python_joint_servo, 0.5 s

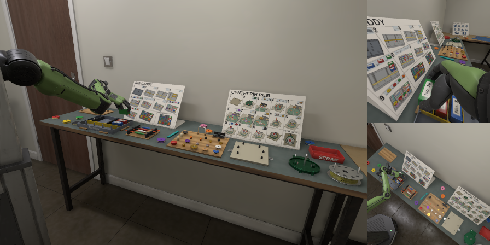R joints 21 53 76 -109 133, 406 -672 106, 24 -45 -86, -86 -51 3, 60, tips 15 9 125, 24 84 126, 7 84 126, -10 43 56. Torso joints 657. Base. Camera -808 -128 455, 71 -63 -32, -66 -75 3
arm.servo_j([0.374, 0.926, 1.323, -1.906, 2.328])
arm.gripper.move(0.060)
arm.move_thumb(0.015, 0.009, 0.125)
arm.move_index(0.024, 0.084, 0.126)
arm.move_middle(0.007, 0.084, 0.126)
arm.move_ring(-0.010, 0.043, 0.056)
torso.move(0.657)
base.move(0.000, 0.000, 0.000)

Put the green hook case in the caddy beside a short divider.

arm.servo_j([0.408, 0.894, 1.216, -1.884, 2.327])
arm.gripper.move(0.045)
arm.move_thumb(0.016, 0.019, 0.124)
arm.move_index(0.024, 0.078, 0.125)
arm.move_middle(0.007, 0.079, 0.125)
arm.move_ring(-0.010, 0.042, 0.056)
